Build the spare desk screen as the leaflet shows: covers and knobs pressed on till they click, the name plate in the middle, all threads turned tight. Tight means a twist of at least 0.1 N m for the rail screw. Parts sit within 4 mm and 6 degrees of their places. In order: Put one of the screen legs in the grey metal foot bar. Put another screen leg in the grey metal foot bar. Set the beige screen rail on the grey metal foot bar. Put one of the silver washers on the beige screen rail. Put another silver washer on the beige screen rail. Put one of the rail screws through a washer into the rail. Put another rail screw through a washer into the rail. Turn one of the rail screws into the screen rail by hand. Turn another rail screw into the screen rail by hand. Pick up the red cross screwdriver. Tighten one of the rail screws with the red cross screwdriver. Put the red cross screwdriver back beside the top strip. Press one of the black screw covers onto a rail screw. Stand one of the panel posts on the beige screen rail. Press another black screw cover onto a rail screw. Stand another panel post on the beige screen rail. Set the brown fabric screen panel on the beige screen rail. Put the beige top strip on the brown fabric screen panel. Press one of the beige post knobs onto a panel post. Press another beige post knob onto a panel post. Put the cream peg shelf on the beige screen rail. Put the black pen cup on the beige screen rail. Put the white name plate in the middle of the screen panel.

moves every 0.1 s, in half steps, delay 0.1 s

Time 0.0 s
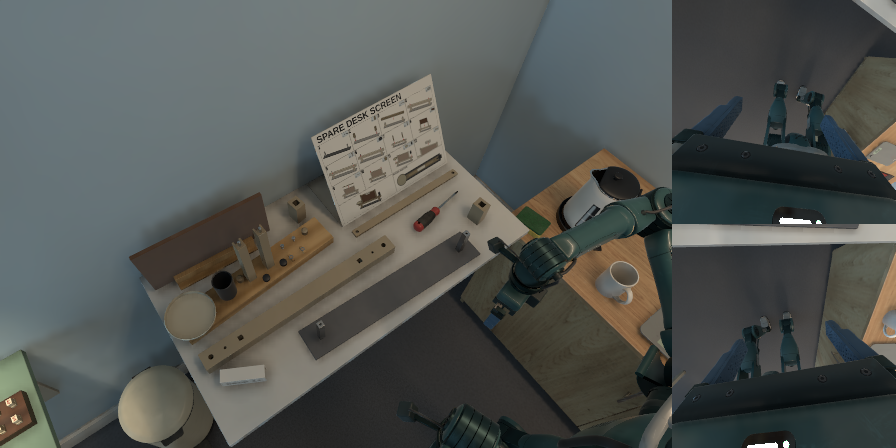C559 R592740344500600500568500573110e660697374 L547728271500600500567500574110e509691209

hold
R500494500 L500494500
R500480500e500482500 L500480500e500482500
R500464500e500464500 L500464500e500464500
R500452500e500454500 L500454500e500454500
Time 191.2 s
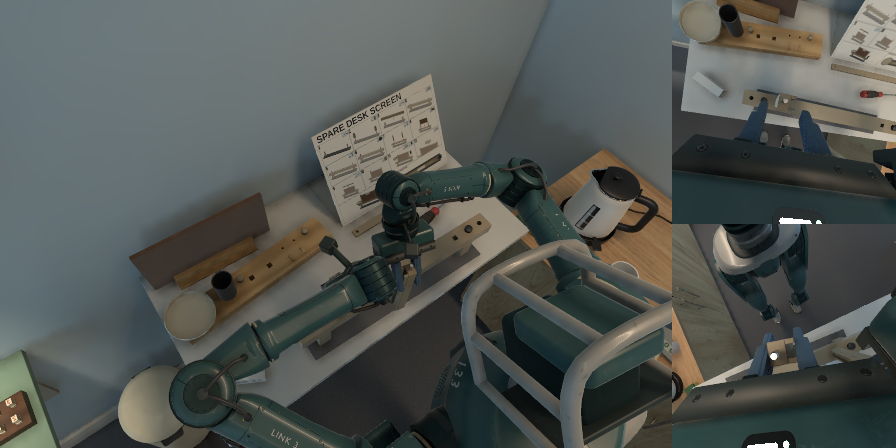C559 R543722343522587456410501457027e596699394 L503719346476590536584500555045e456669282

R535498465500474498500 L447446453
R516498483498488498500 L451468464
L468482478
R502500500 L485492493
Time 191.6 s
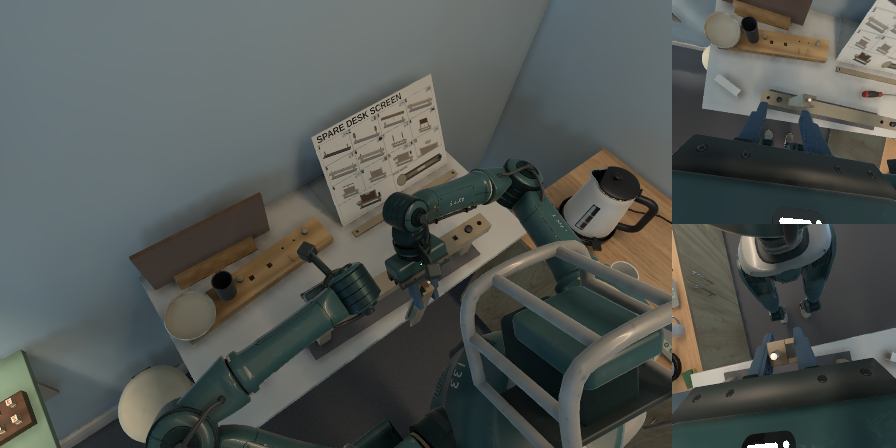C559 R547722338528587458416501446027e595699393 L494711339476590536584500555045e452669269

Re517438506 Le499500494
hold
L500500498
hold
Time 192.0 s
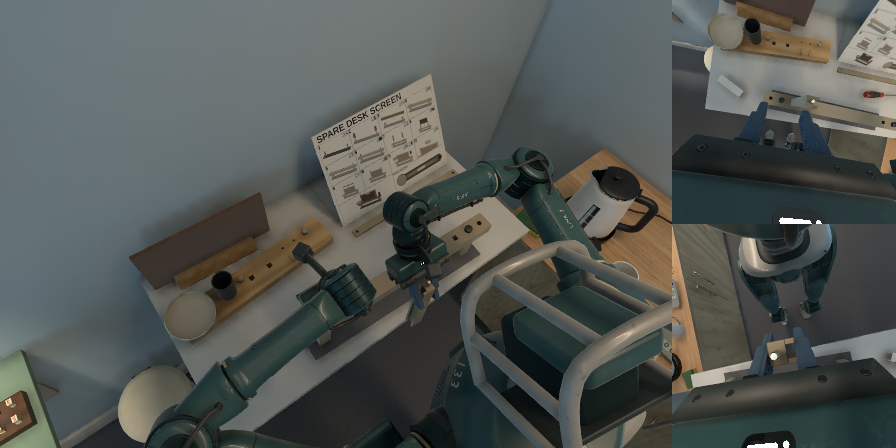C559 R547722338528587458416501446027e597692394 L493711338476590536583500555045e452669268

hold
B502498500
B505494500
B508489500
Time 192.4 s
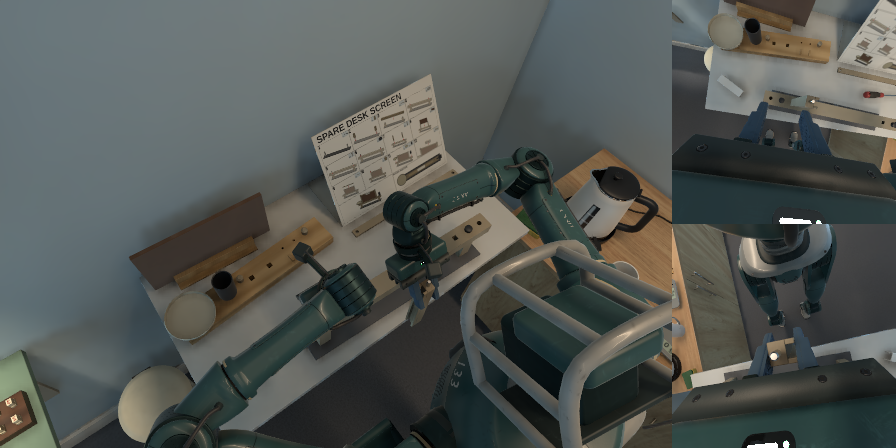C559 R547721339528587458416501446027e597692395 L494710339476590536583500555045e452669269

B511484500
B514479500
B517475500
B520472500
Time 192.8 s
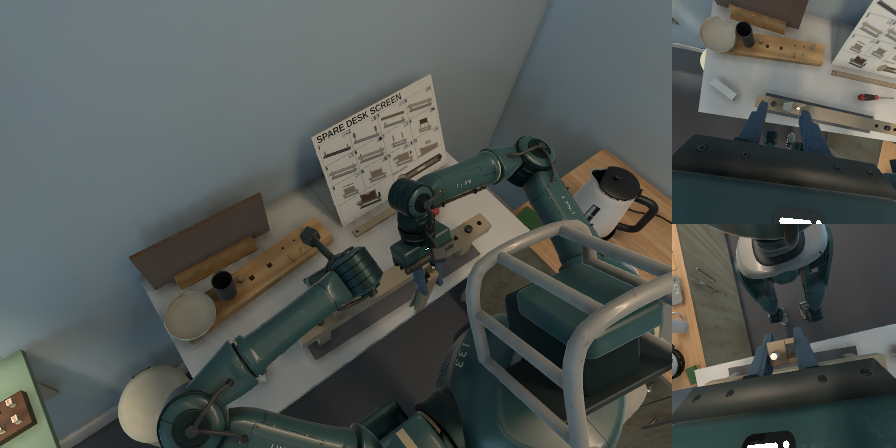C559 R551721349528587458416501446027e601692405 L497710349476590536583500555045e456669279

B522470500
B524468500
B525465499
B526463499
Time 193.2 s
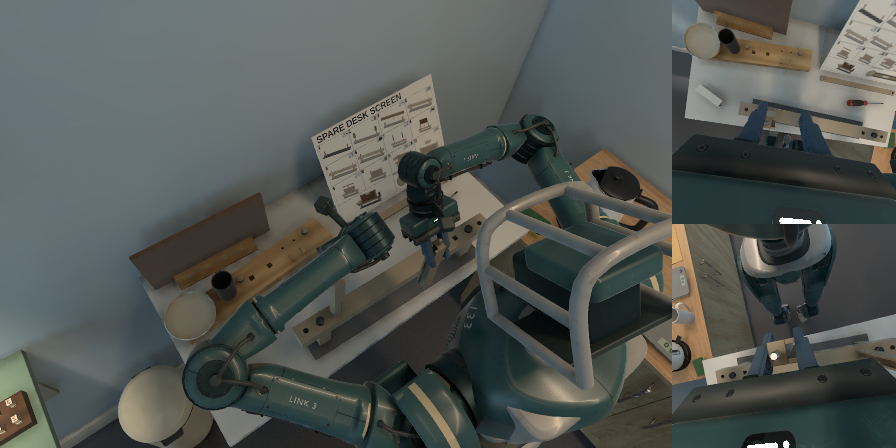C559 R557722365528587458416501446027e607692421 L503711365476590536583500555045e461669295

B526463500
B527463500
B526463500
B526463500
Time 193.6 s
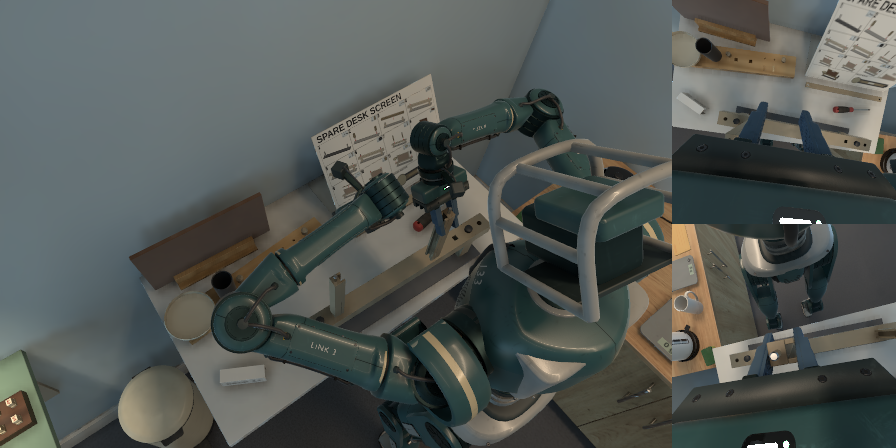C559 R564722384528587458416501446027e614692440 L510711384476590536584500555045e468669314

B525465500
B524467500
B521470500
B519473500
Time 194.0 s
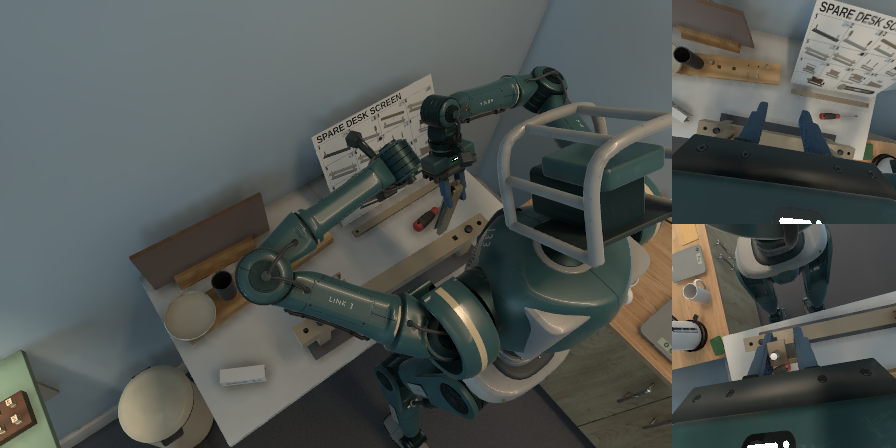C559 R570722401528587458416501446027e620692457 L516711401476590536583501555045e475669331

B517476500
B514480500
B511484500
B508489500
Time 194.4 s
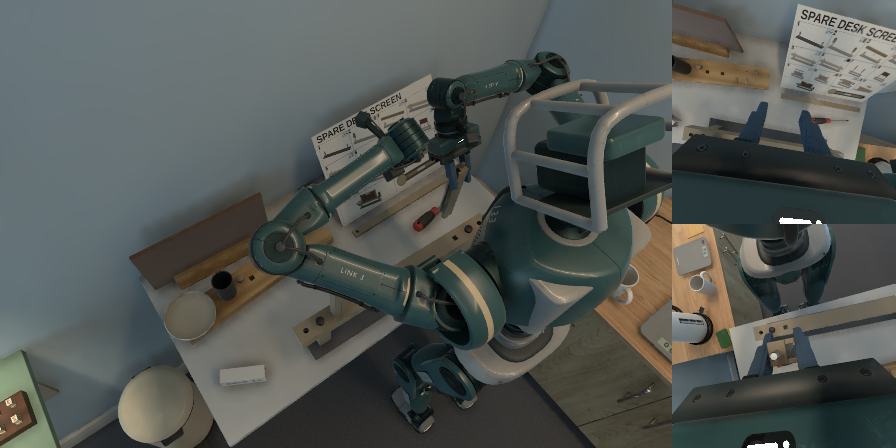C559 R574722410528587458416501446027e623692465 L520711411476590536583501555045e478669340

B505494500
hold
hold
hold
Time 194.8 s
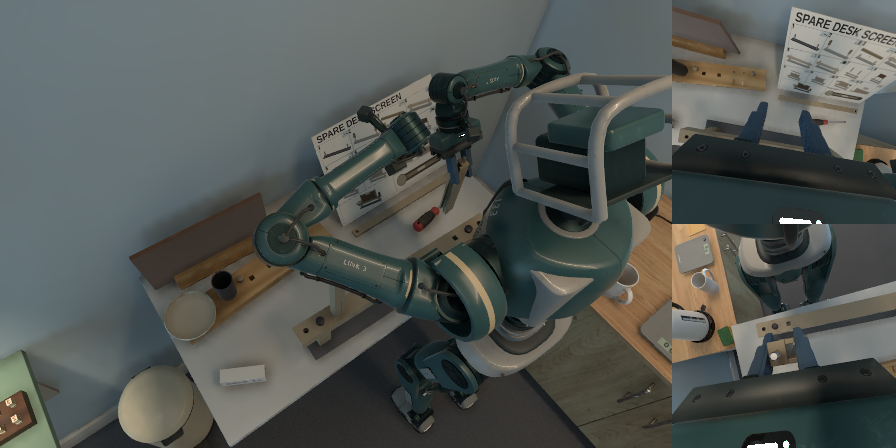C559 R575722413528587458416501446027e625692469 L521711413476590536583501555045e479669343

hold
hold
R507506489
R516514475
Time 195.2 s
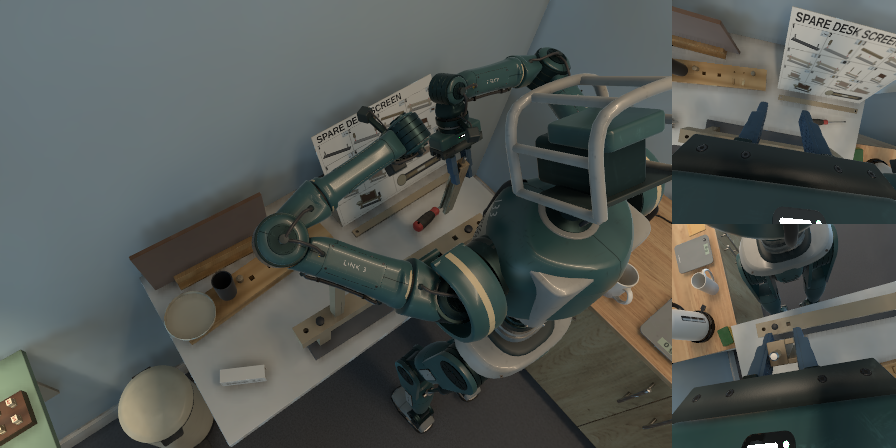C559 R575722413528587458416501446027e625692469 L521711413476590536584501555045e479669343

R528524459
R535528446
R529524451
R520516468
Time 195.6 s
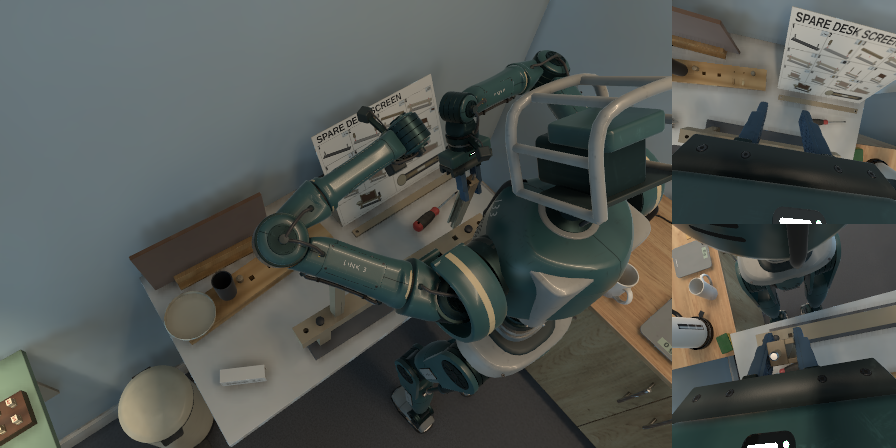C559 R581727402528587459416501446027e625694469 L521711413476590536584501555045e479669343

R509508486
R503504497
hold
hold
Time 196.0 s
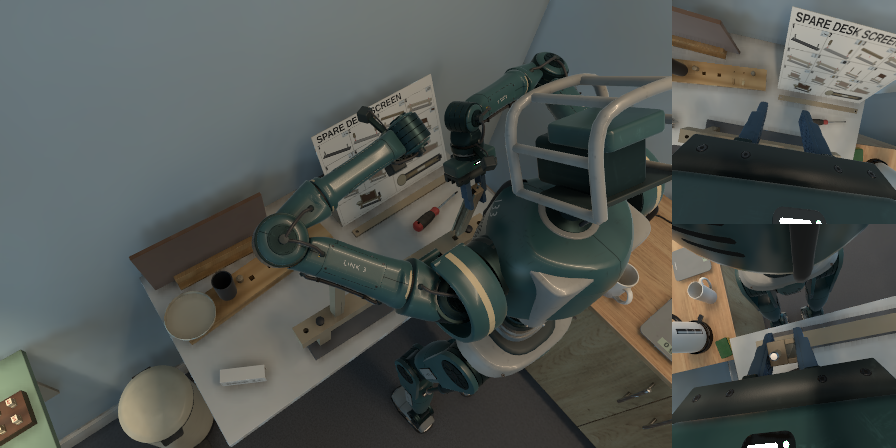C559 R583729400528587458416501446027e625695469 L521711413476590536584501555045e479669343

R498506500500500502500
R498512500
R500516500
R500516500500502500500
